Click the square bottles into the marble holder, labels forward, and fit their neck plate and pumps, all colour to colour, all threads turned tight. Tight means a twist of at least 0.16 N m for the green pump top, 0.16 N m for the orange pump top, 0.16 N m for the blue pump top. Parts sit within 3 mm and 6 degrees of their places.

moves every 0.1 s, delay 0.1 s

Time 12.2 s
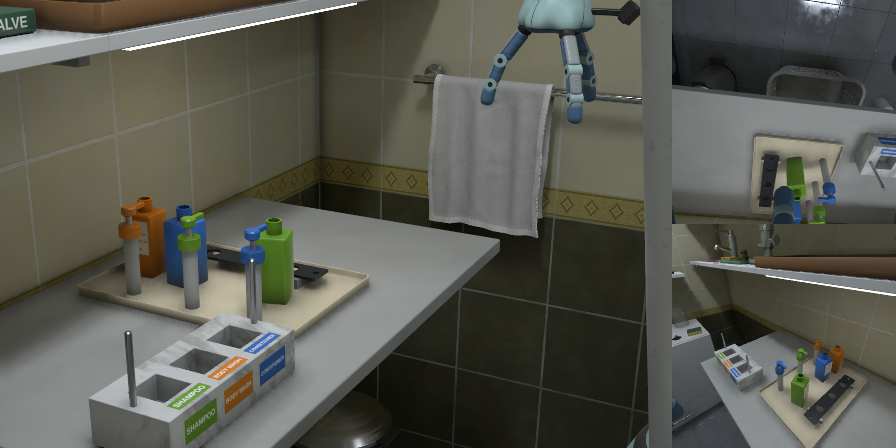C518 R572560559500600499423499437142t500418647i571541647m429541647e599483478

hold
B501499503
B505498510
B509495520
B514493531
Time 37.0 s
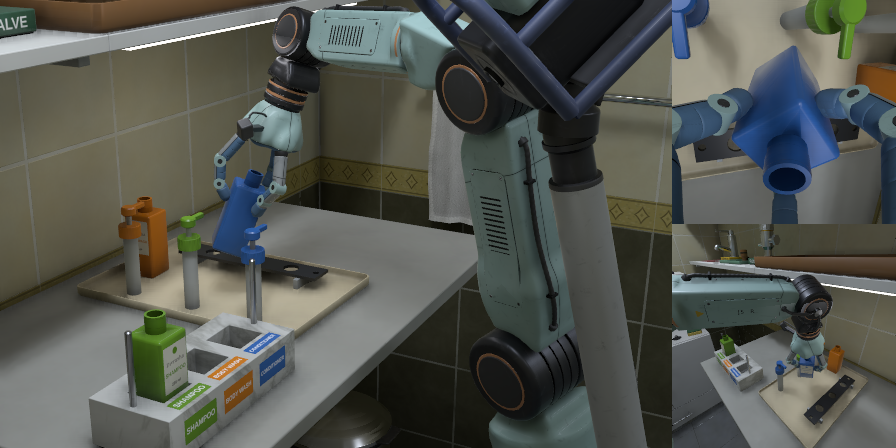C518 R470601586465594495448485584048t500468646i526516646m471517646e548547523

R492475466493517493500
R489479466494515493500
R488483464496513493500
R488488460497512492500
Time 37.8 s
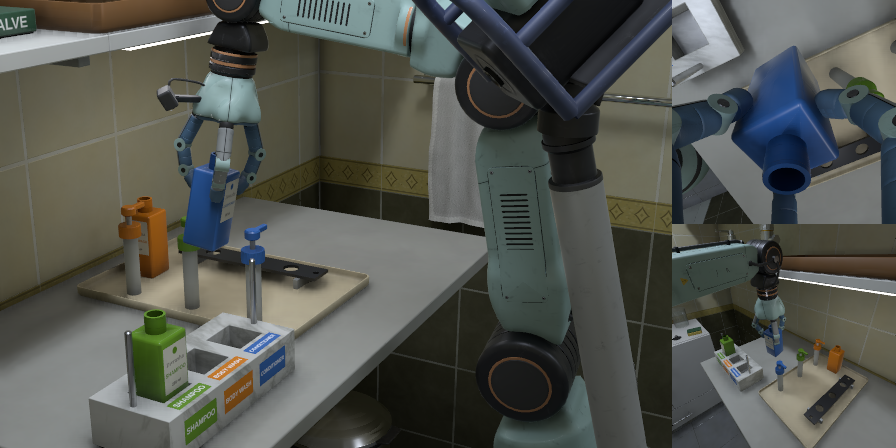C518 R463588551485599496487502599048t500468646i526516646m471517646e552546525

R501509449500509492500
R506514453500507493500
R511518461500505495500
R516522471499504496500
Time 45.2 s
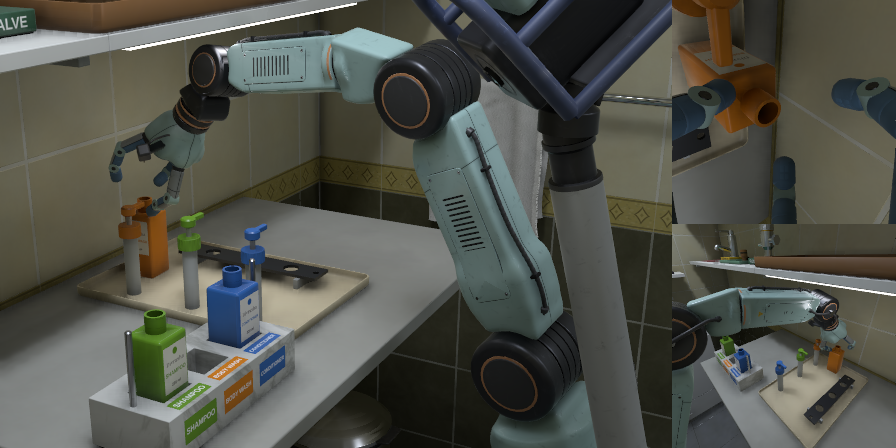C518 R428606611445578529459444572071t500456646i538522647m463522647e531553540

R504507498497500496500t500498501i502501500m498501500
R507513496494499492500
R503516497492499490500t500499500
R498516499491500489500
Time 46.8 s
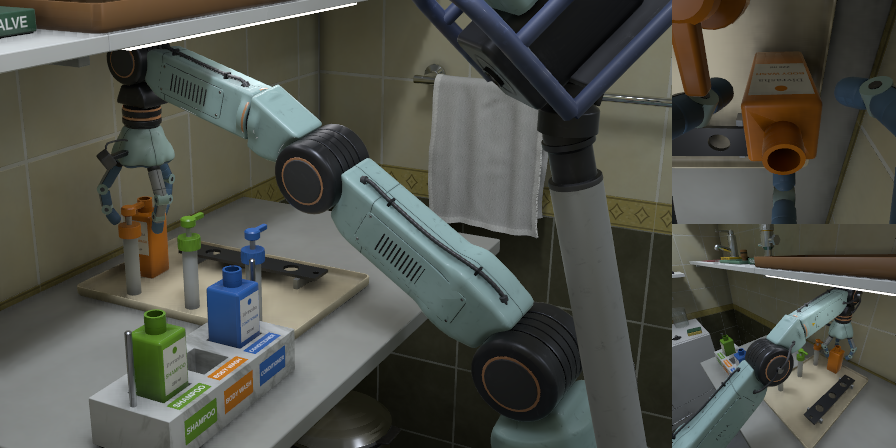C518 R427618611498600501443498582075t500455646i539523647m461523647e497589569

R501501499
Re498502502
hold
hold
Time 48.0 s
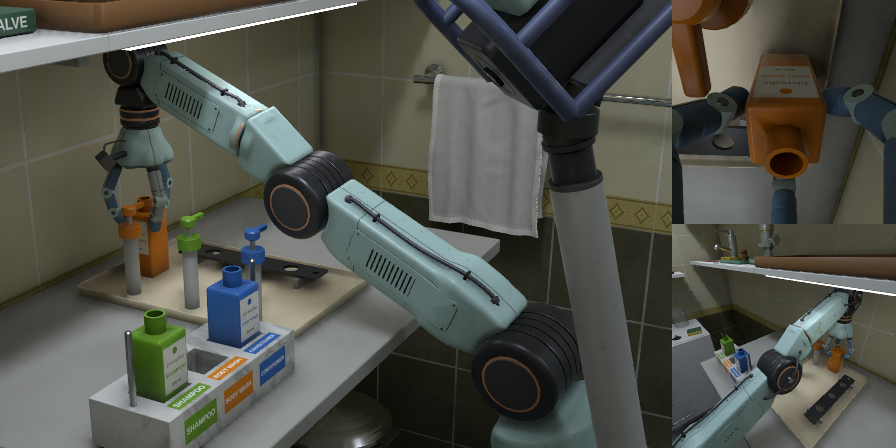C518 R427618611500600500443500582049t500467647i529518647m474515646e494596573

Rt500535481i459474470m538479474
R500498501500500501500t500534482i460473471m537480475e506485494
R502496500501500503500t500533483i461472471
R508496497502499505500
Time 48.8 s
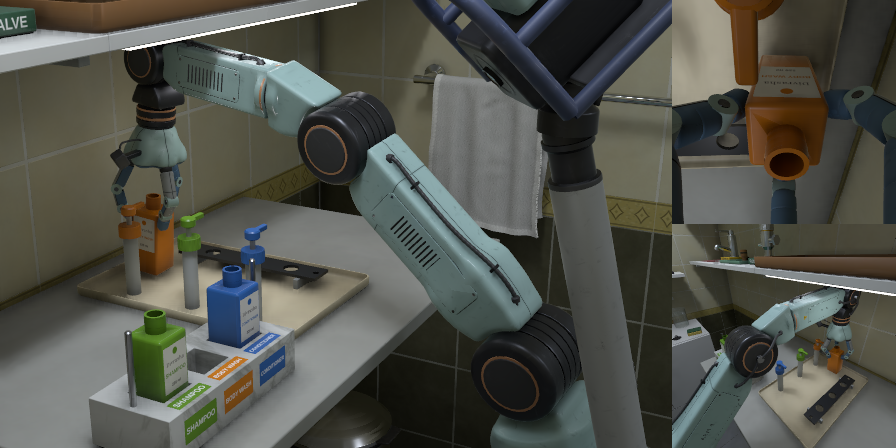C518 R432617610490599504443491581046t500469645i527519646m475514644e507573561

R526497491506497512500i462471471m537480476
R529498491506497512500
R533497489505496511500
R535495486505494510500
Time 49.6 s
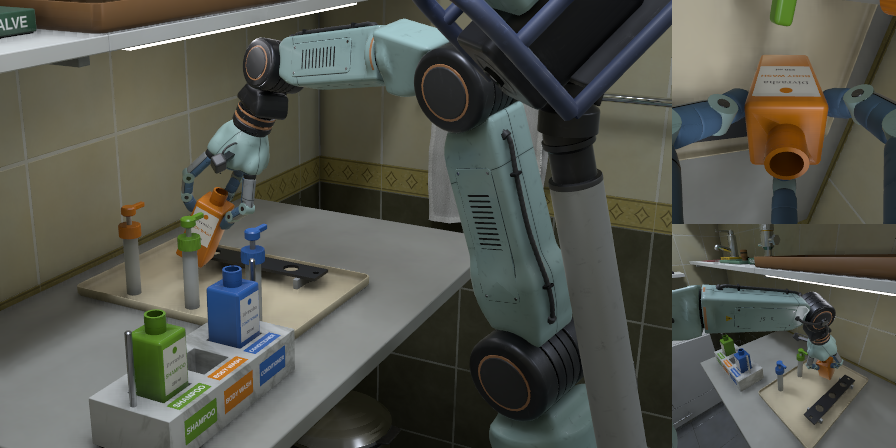C518 R460609599459590513436461566046t500469645i528518646m476515644e545548527

R527469477501486495500
R521467476501486492500
R514468476500487492500
R508470474499487492500t500534482i461471470m535481477
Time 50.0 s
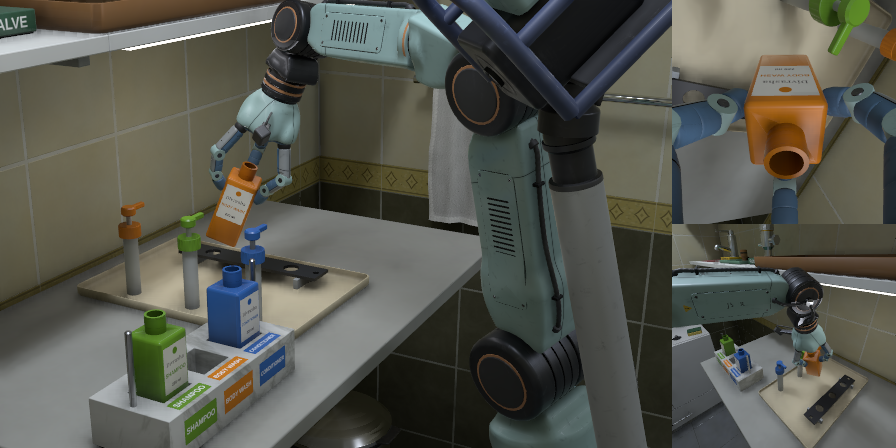C518 R469597589463593508422464552046t500468645i529517646m476515644e550547521

R504472473500487491500
R499472470500487491500
R495474467500487492500
R493478464500486493500
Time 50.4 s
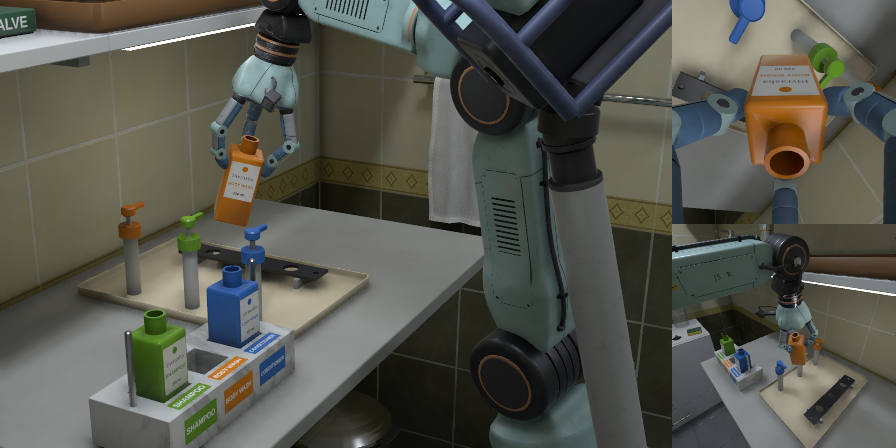C518 R471585577473596502410474535046t500468645i529517646m477515644e552547520

R491480459500485493500m534481478
R490483456501485493500
R488487451501484493500
R487492449500484494500
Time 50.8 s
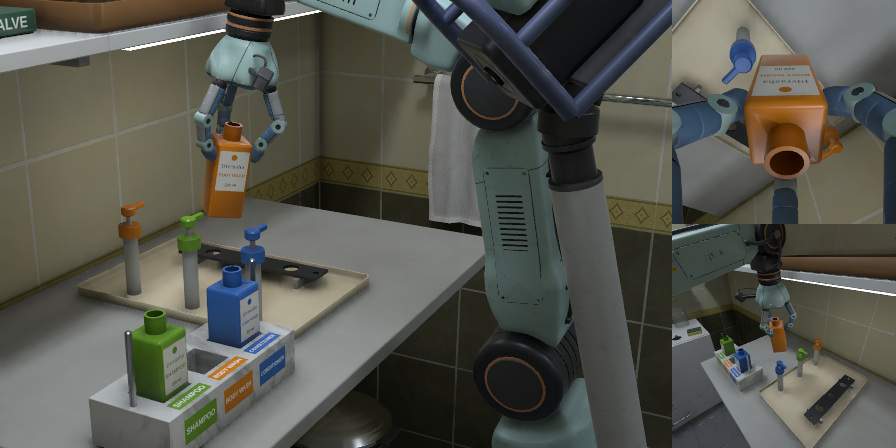C518 R467576558484599499402484513046t500468645i529517646m477515644e551546524

R486496447500483495500
R487500447501482495500
R488506447501482495500i460470469m533481479
R490511450500484496500
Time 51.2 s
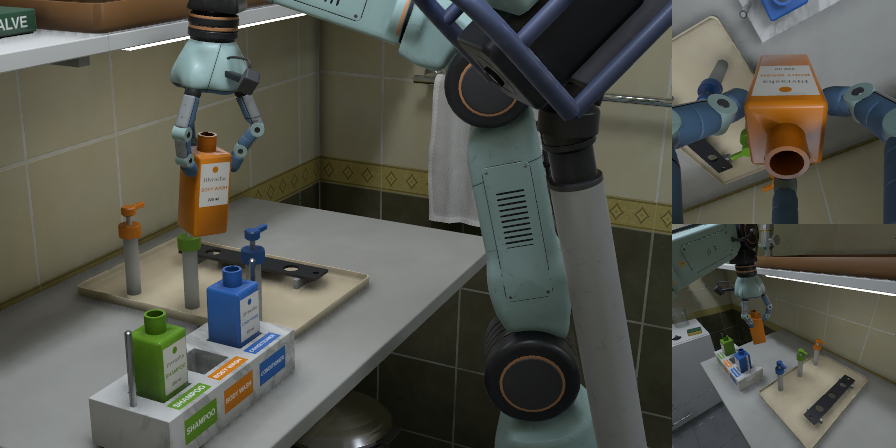C518 R462575535493600499401492486046t500468645i529517646m477515644e548547528

R493515455500485497500
R497519461500485498500
R500525466499485498500
R503530471499486498500
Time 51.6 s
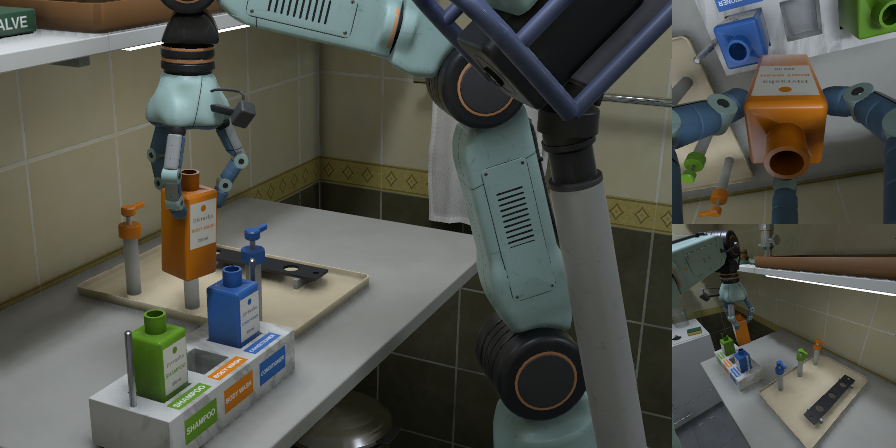C518 R461583516497600499407497464046t500468645i529517646m476515644e544548529

R507536476500487499500
R508536483500490499500t500535481m532481480
R506530491499494500500
R502521496499497500500
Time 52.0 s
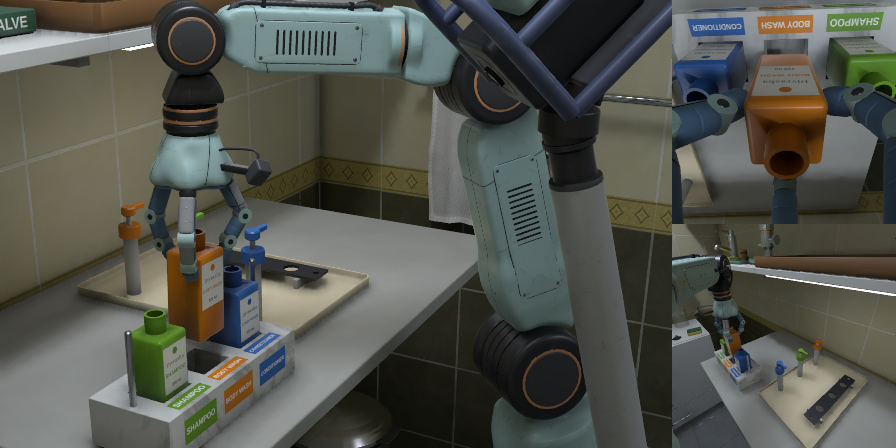C518 R463598507500600499414499448046t500468645i529517646m476515644e546547530

R501508499
R500501500
hold
hold
R499503500500500499500i461470469m531481481
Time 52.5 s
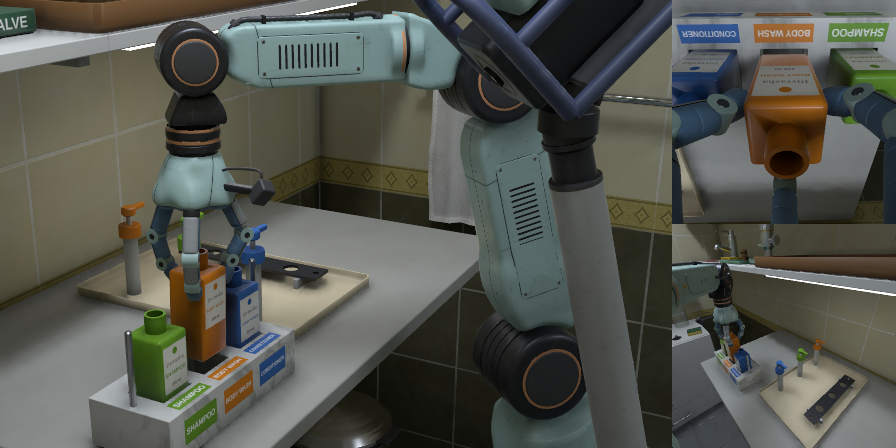C518 R464602506500600498415499447046t500468645i529517646m476515644e548547531

R498507500500500498500
R497512500500500498500
R498515500
R500517500
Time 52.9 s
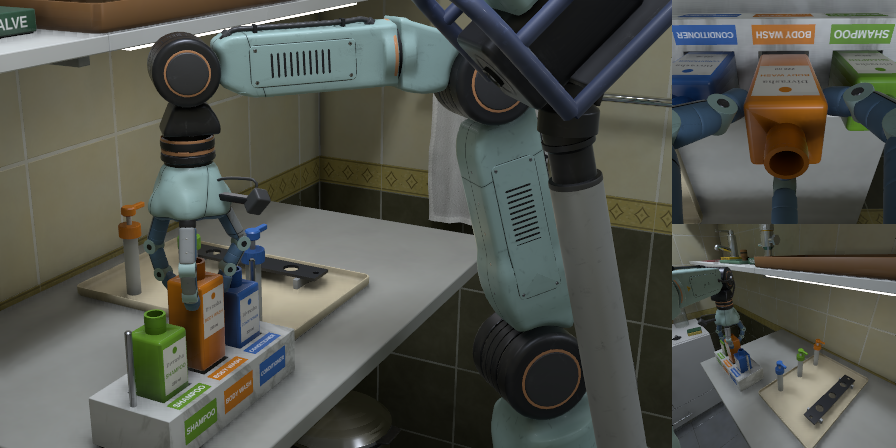C518 R463605506502600498415500447046t500468645i529517646m476514644e546547530

R500518500
R500516500i461470468m531482482
R500515500
R500513500
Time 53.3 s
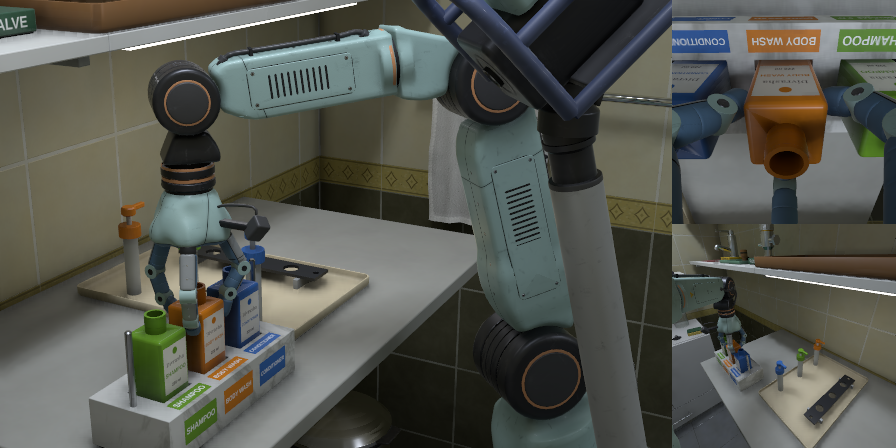C518 R463613506502600498415501447046t500468645i529517646m476515644e546547530

R500513500t500534482i462470470
R500518499500500499500t500533483i459476472m536478474
R499522499
R499522499
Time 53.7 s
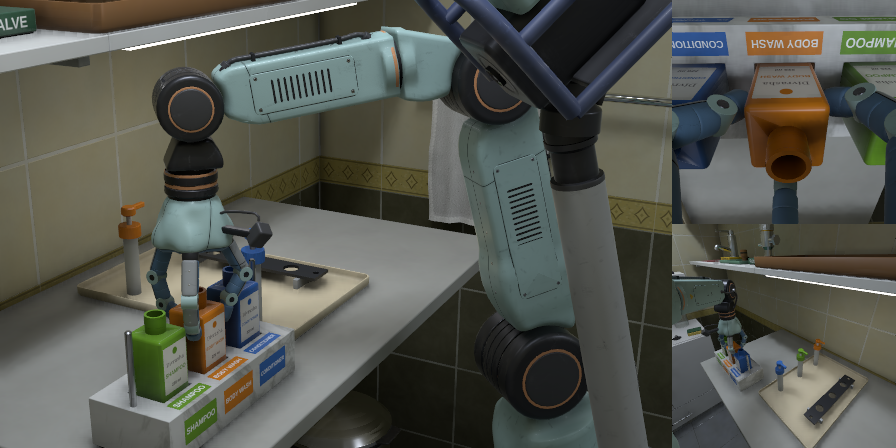C518 R463614506501600497415499447046t500469644i529518645m477515643e546547530

Rm534479477
hold
hold
R500511498
R500503498
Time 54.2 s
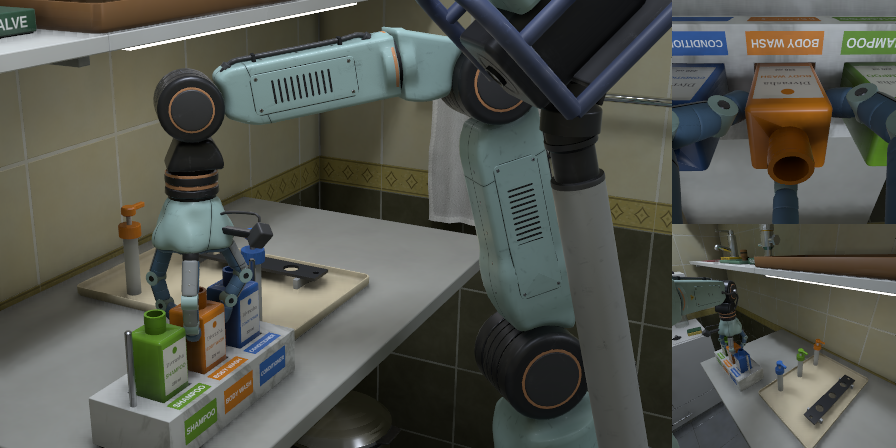C518 R463615507501600496416498446045t500470644i529518645m478515642e546547530

R500500498
R500498498
R500497498
hold
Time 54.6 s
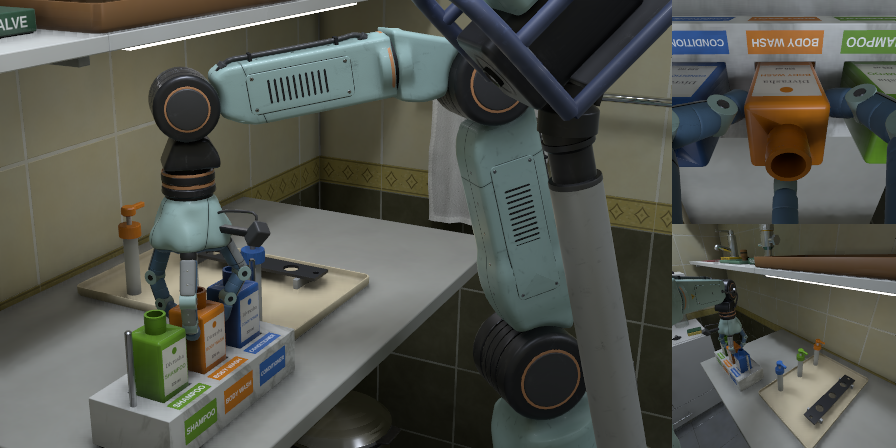C518 R463614506502600497416501446045t500469644i529518645m477514643e546547530

R501498499
hold
Rt500526489i467480482m527484484
Rt500509497i488493496m510494496
Rt500499500i501500500m499500500
Rt500497500i502501500m498501500
Rt500496500i503502500m497502500
Rt500491501i507504501m489506502
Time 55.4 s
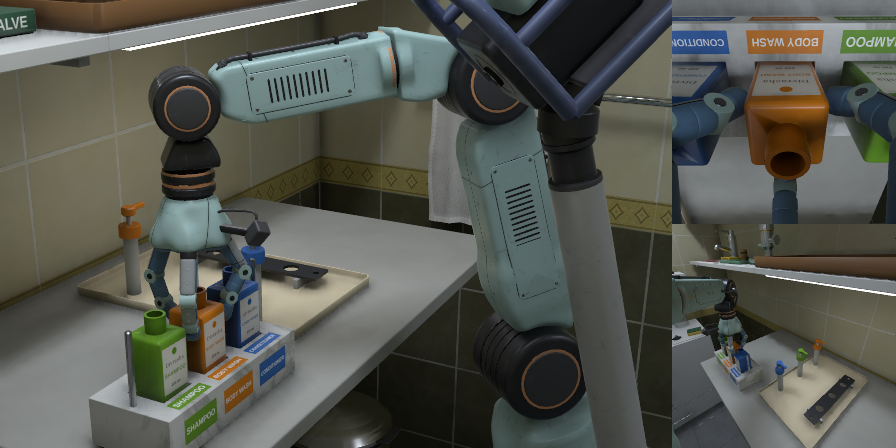C518 R463614506502600498415501447051t500466645i531519646m475516644e546547530

Rt500490501i509504501m486507502
Rt500494501i508503501m490504502
Ri504501500m496501501
Rt500497501i503502500
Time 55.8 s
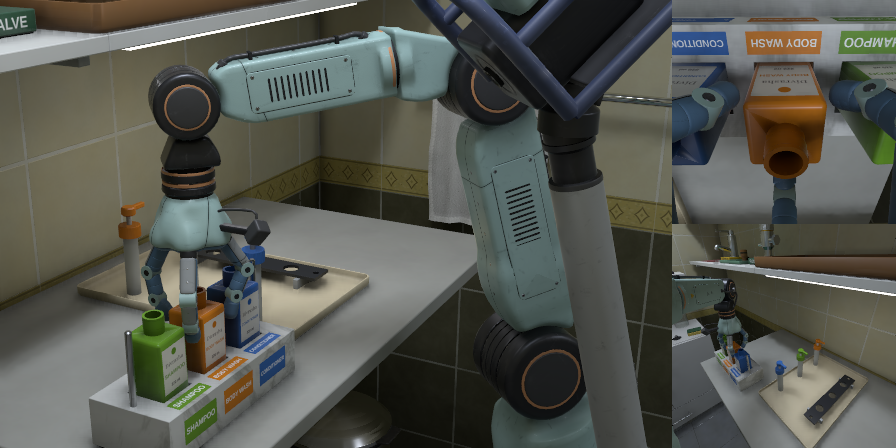C518 R463614506502600498415501447068t500459646i536521646m463522646e546547530

R500498500t500496501i503502500
R500489500500501500500i503503500
R501479501i503503500
R502471506500500499500t500499500
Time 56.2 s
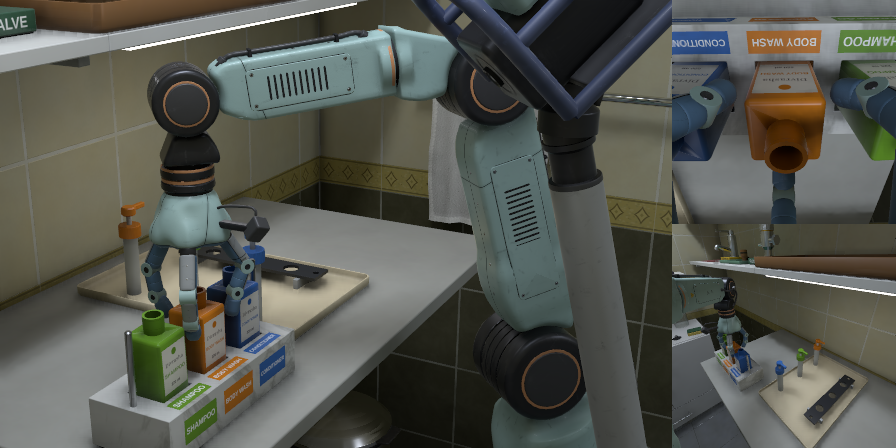C518 R463611506502600498415501447072t500456647i538522646m462521646e546547530

R504467515t500501500i499499500
R507473528501497498500
R510482540502493498500
R511491547502491498500i499499500
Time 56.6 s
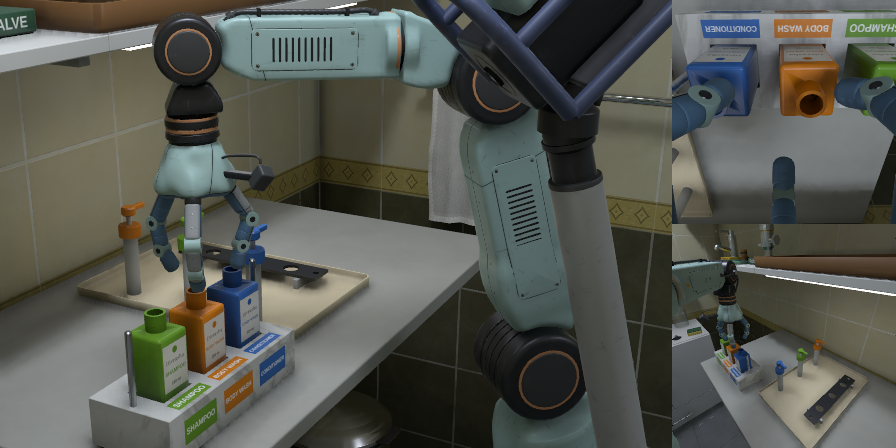C518 R465599513504600498416502446072t500456647i539522646m462521646e547547530

R513497551503490498500
R513502551503490498500
R512506551503490499500
R512509550503490499500
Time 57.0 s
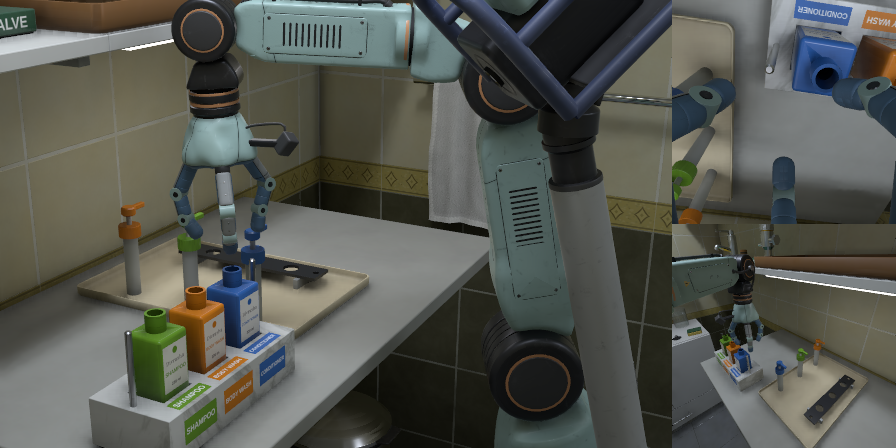C518 R470596534506600501425505434072t500456647i538522646m462521646e552546529

R511511549504489499500
R510514549504489500500
R510515546503490500500
R510516545503490501500
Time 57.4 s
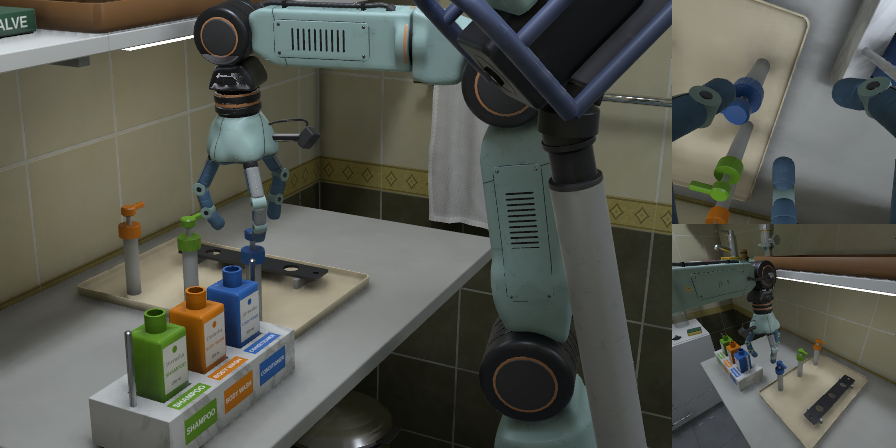C518 R475601556506600505436508424071t500456647i538522646m462521646e553546526

R508518543502490501500
R505519541502491501500
R502520541502492501500
R499520541501493501500
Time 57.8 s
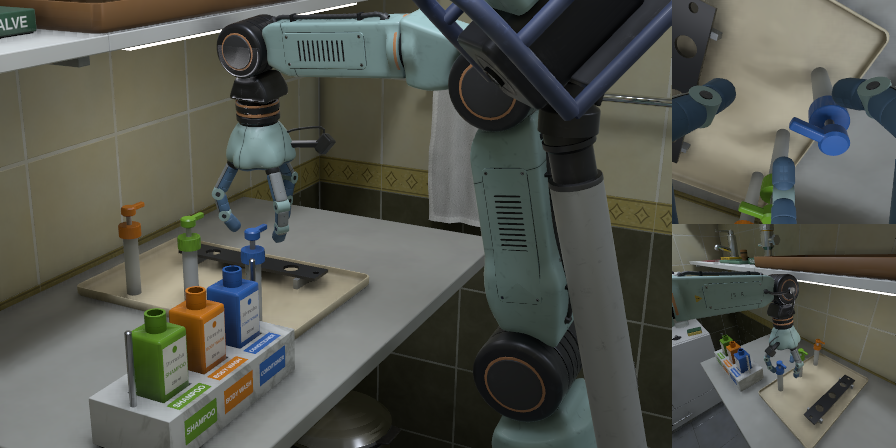C518 R478608575503600507447508415071t500456647i538522646m462521646e550547525

R496519541500495501500
R492519541499497501500
R488518539498498501500
R483518540497500501500
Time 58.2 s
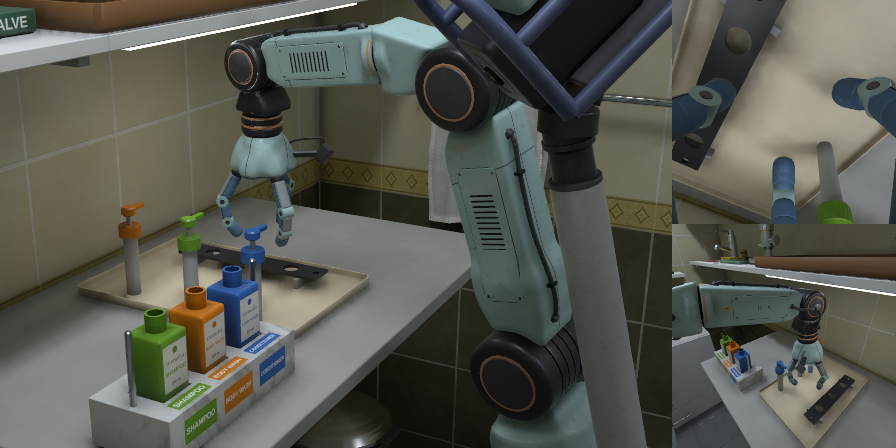C518 R476616592501600506454506411071t500456647i538522646m462521646e541549531

R481519539496501500500
R485520529496501500500
R490518518497502500500
R496509508
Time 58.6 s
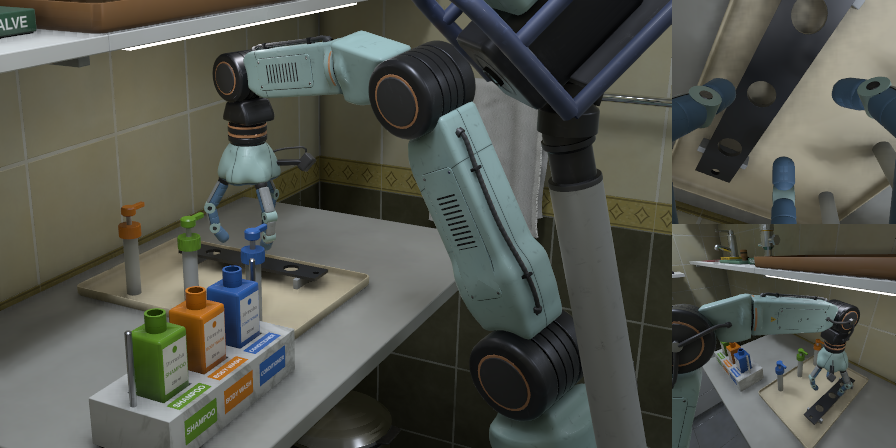C518 R469625608501600500454500411071t500456647i538522646m462521646e529554546

R498503502
hold
R500500499
hold
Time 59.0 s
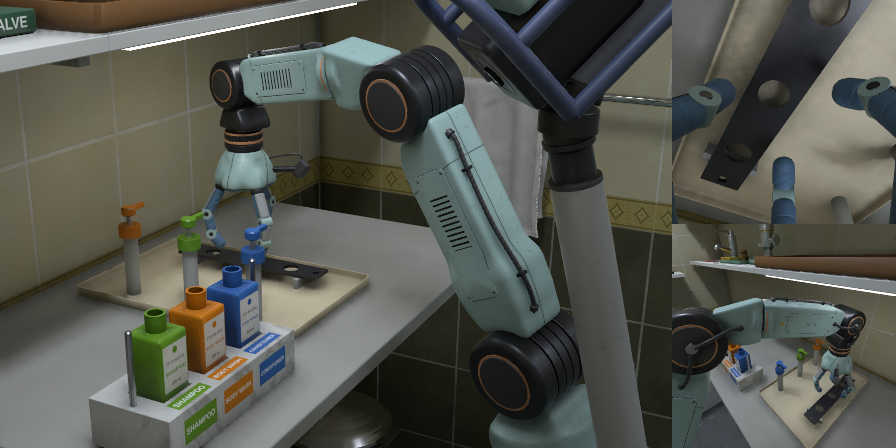C518 R468627610501600499452500412071t500456647i538522646m462521646e527556548

hold
hold
R498500502 B499502498
R497500503500499500500 B499505497
R496500503 B498507496
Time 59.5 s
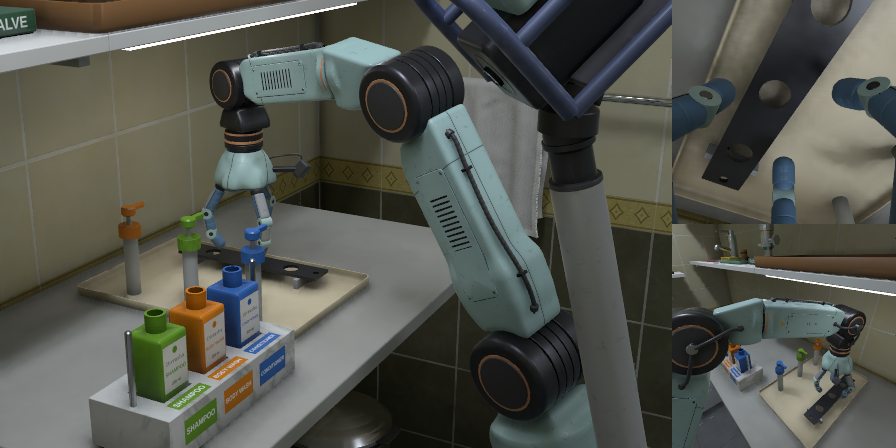C518 R468627610501600499453500412071t500456647i538522646m462521646e527556548

R494500504500499500500 B498509494
R493500506500498500500 B497511493
R492500507 B497513492
R491500508500499500500 B496514492
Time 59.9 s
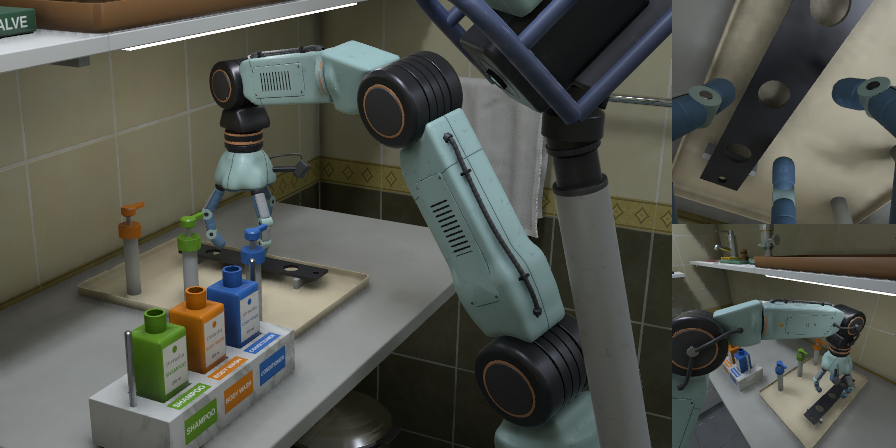C518 R468627610501600499453500412071t500456647i538522646m462521646e526557547

R491500508500498500500 B496514491
R491500508 B497514491
R490500508501498500500 B497515490
R490500507501498500500 B496514491
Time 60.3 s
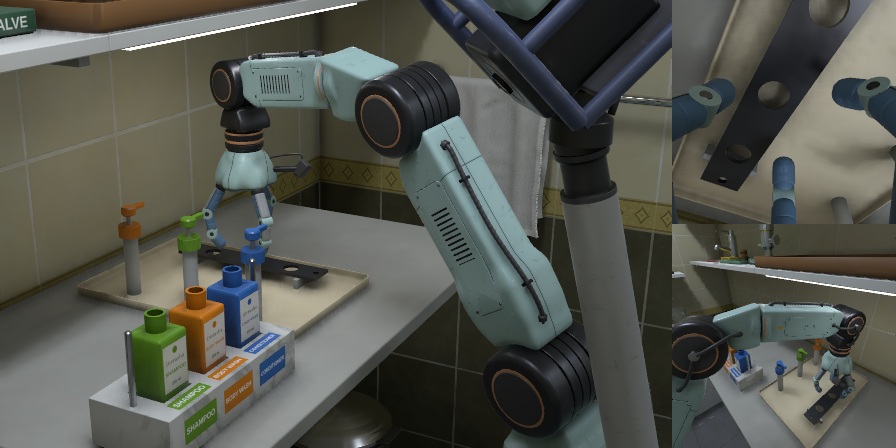C518 R468627610501600499452500412071t500456647i538522646m462521646e525560546

R492500507500498500500 B496513492
R493500508 B497512492
R493500507500499500500 B498511493
R494500505500499500500 B498509494
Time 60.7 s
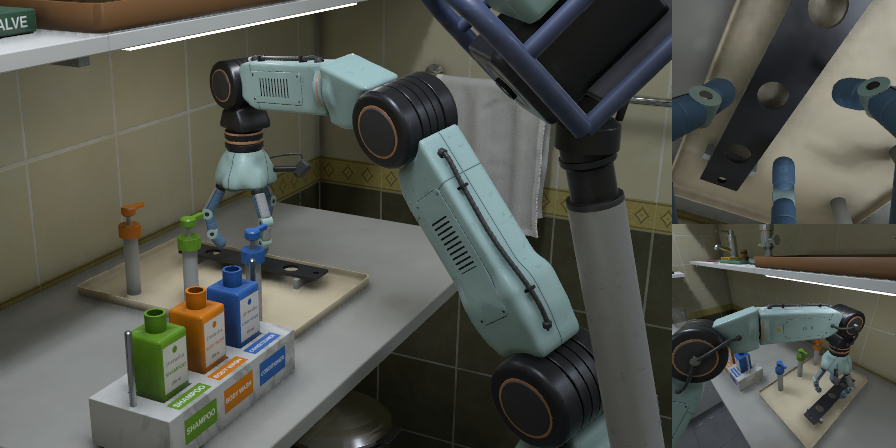C518 R468627610501600499452500412071t500456647i538522646m462521646e524563545

R495500504 B498507495
R497501503 B498505497
R498501502500499500500
hold
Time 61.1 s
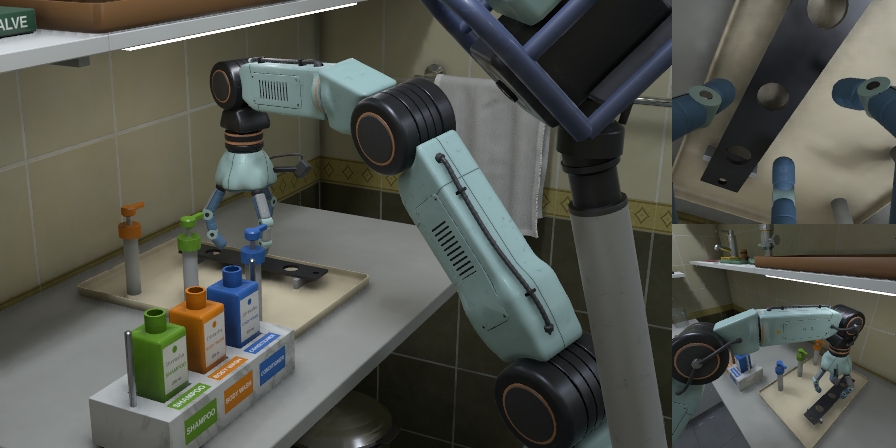C518 R468627610502600499452500412071t500456647i538522646m462521646e524565545

hold
hold
hold
R499506500t500495500i505503500m495503500
R499512499500500501500
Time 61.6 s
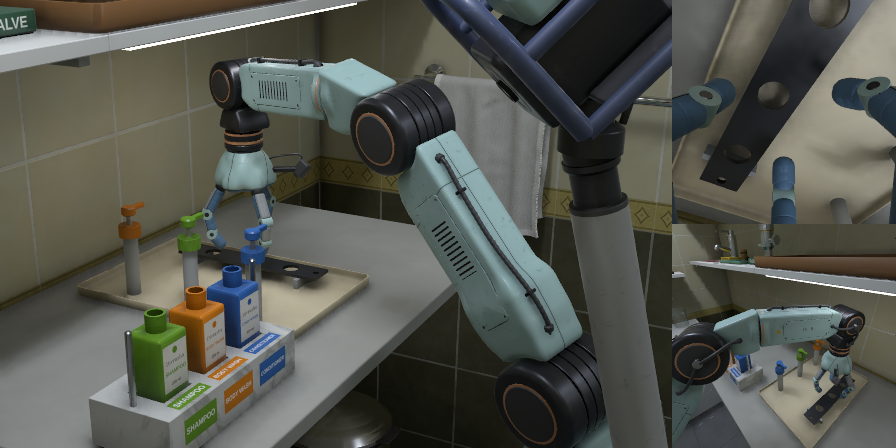C518 R468627610501600499453500412071t500456647i538522646m462521646e524566545

R499516499
R499518499501500501500
R499515500
R499509500
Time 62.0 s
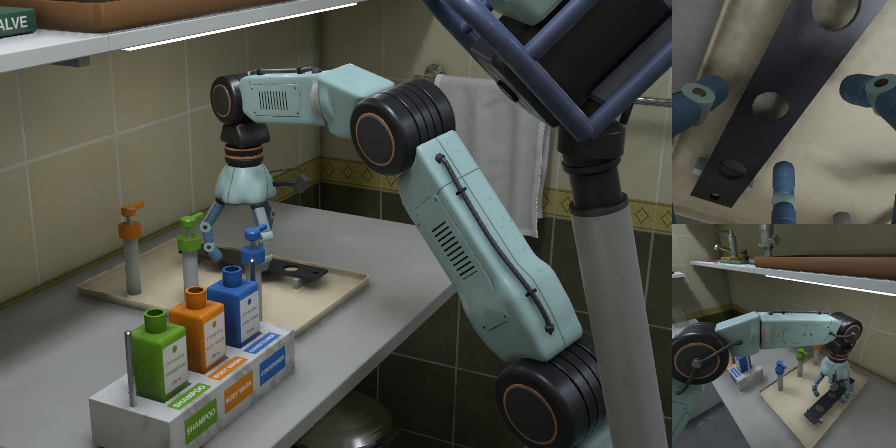C518 R467635610500600500453500412082t500451647i543524646m458524646e524565544

R500505500
hold
hold
hold
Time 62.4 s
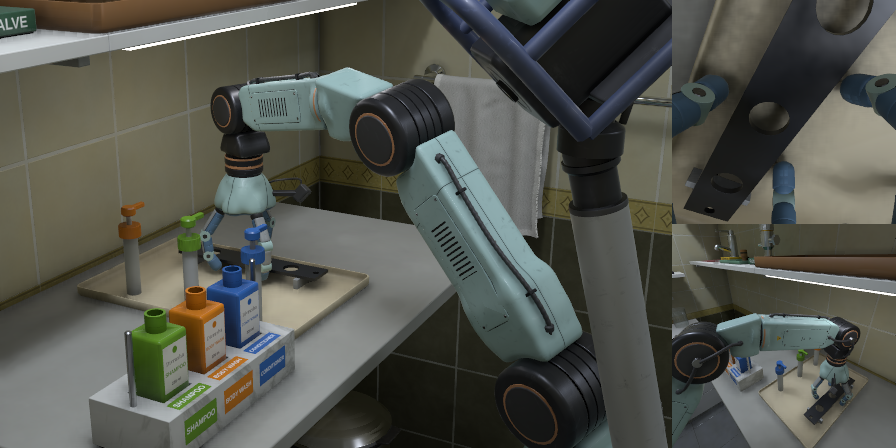C518 R467637610500600500453500412082t500451647i543524646m458524646e524565544

R500488500t500505500i495498500m505498500
R502476497
R509468487503498503500t500505500i496498500m504498500
R516466476505496506500t500505500i496497500m504497500
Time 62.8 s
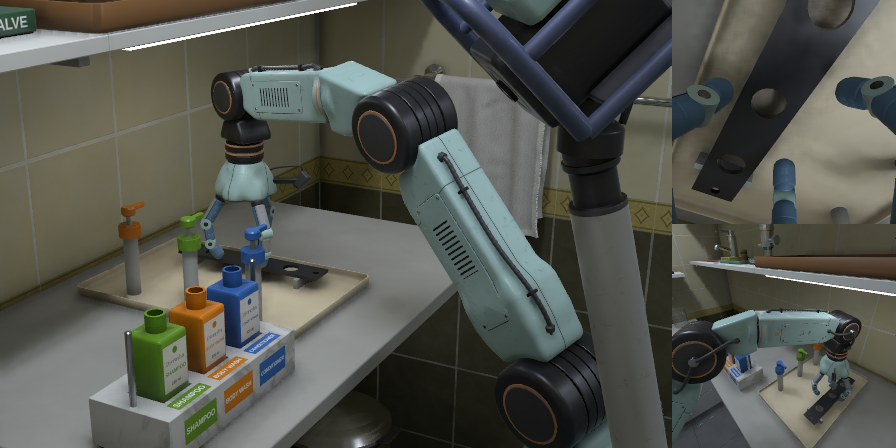C518 R468630609500600501453500412074t500455647i539523646m461523646e524565543

R519464468506496506500t500505500i496497500m504497500
R518469467505496505500t500506500i496497500m504497500
R515472467504496503500t500506500i496498500m504498500
R512472466503497502500t500506500i496498500m504498500
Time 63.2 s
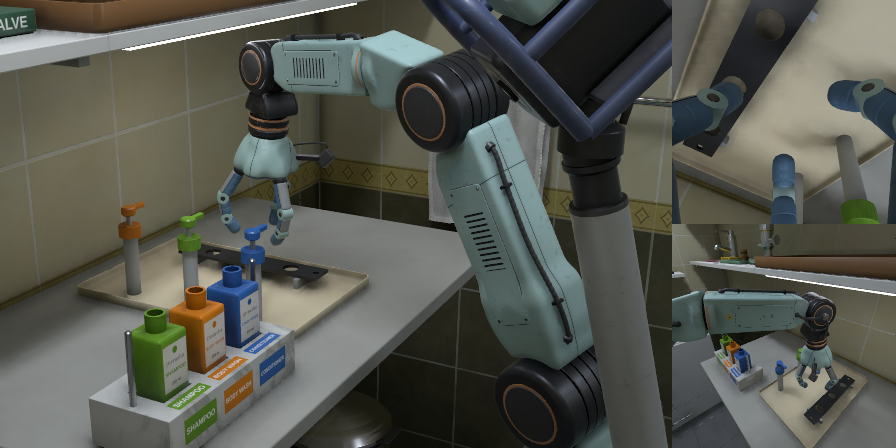C518 R475616596490599509459504409063t500462647i535520647m466520646e537553526

R509473463501497501500t500506500i496498500m504498500
R506474460500497500500t500506500i496498500m504498500
R503476459t500506500i496498500m504498500
R499480460500499499500t500506500i496498500m504498500
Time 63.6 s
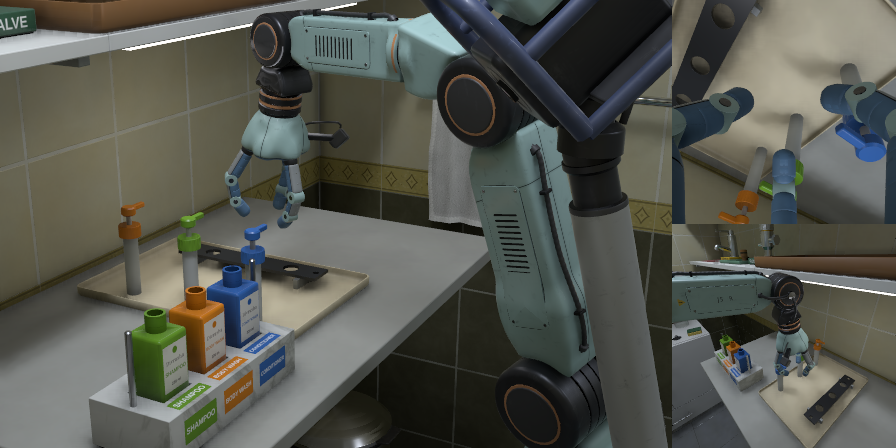C518 R479604579488599511462506407051t500470647i531518647m470517646e547548512

R495484457499499499500t500506500i496498500m504498500
R493485452498500499500t500506500i496497500m504498500
R490487449497501499500t500506500i496497500m504498500
R488490448497501498500t500506500i496498500m504497500
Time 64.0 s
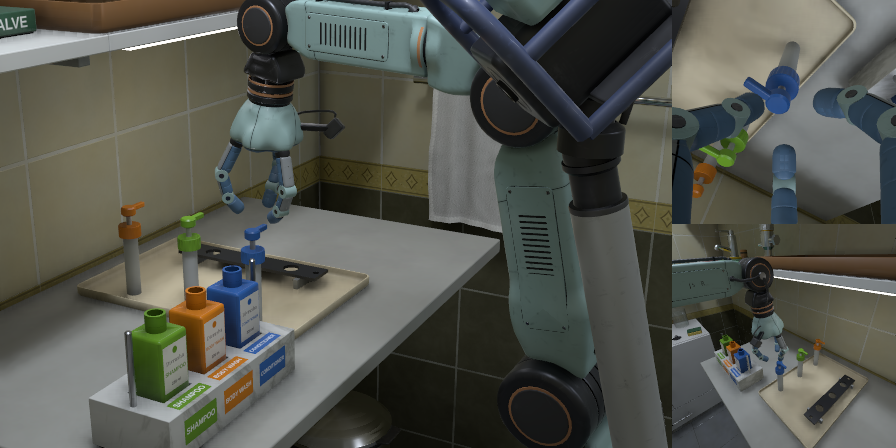C518 R476596556490599510463505407037t500478647i525514647m475515646e557546506

R486493449497501498500t500506500i496498500m504497500
R484495449497502499500t500506500i496498500m504498500
R483497449497502499500t500506500i496498500m504498500
R483499449497502498500t500506499i496498500m504498500
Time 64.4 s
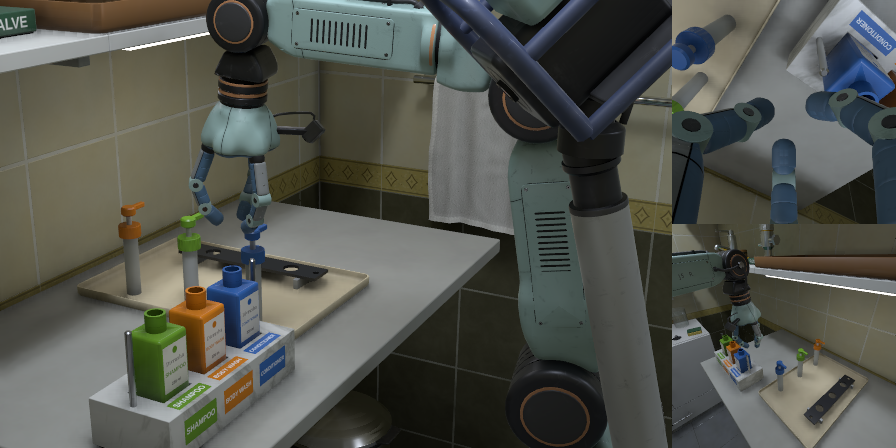C518 R471593536493599508461504408027t500485647i521512647m479512646e558546508

R481500449496503498500i496498500m504498500
R480501449496503498500i496497500m504497500
R480503450496503498500t500501500i496497500m504497500
R480505450496503498500i496497500m504497500
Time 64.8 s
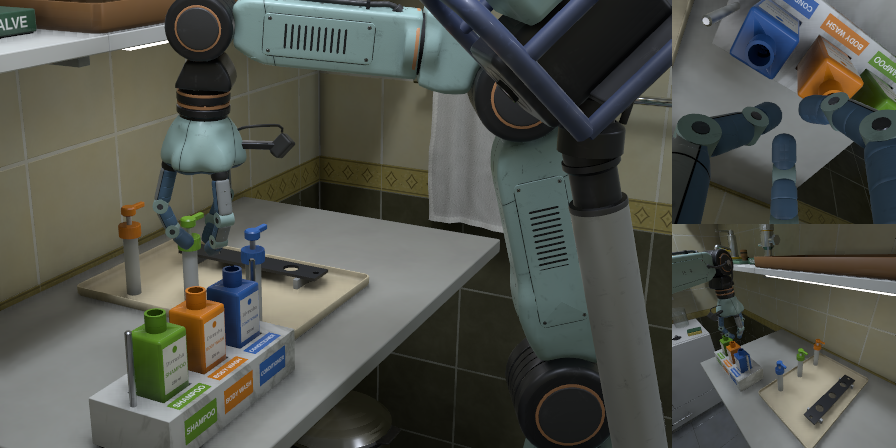C518 R462593511497600504456502410015t500490646i516509647m484509647e550548511

R481506452497502498500i495498500m504498500
R482508456497502499500i495498500m505498500
R485510465497502499500i495498500m505498500
R490510476498502499500t500503499i496498498m504498498
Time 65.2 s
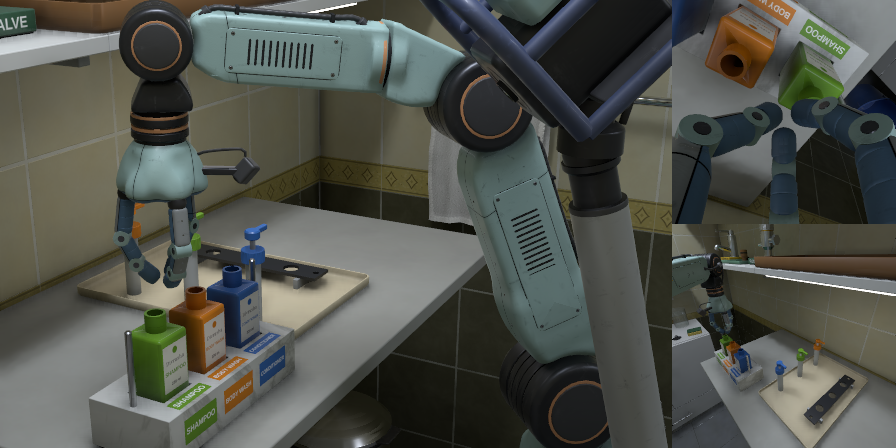C518 R456596493499600501454501411008t500490646i512507647m489507647e541550510

R495506488t500510495i489493493m511493493
R498502497t500499500i499499500m501499500
hold
hold
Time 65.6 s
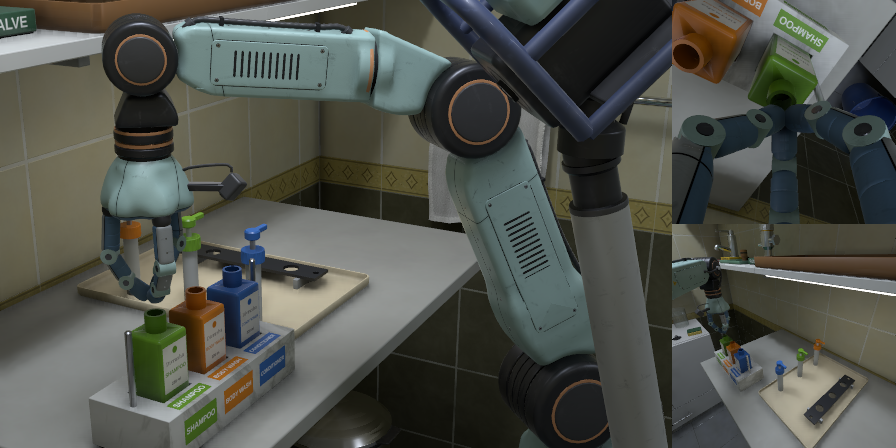C518 R454598489500600500453500412001t500492646i508505645m492505645e537551508

R500503501t500499501
R500506501
R500509501499500499500
R500510501
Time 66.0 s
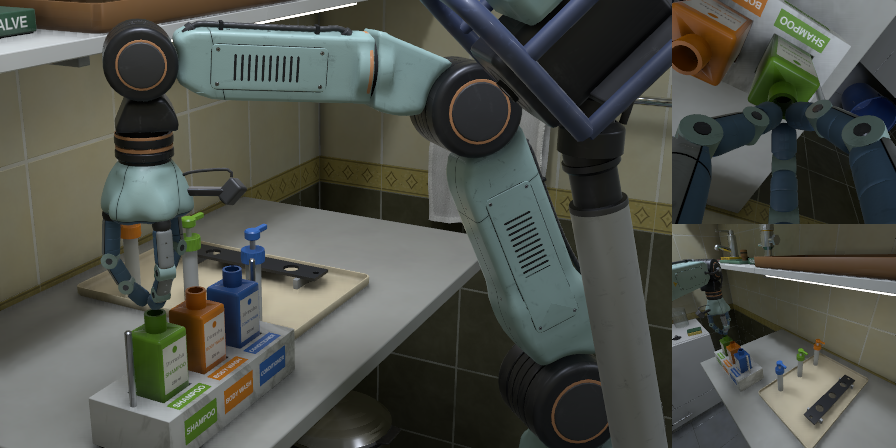C518 R454600489500600499453500412004t500490647i509505646m492505646e538551509

R500510501
R500509500
R499513499
R499516499500499499500
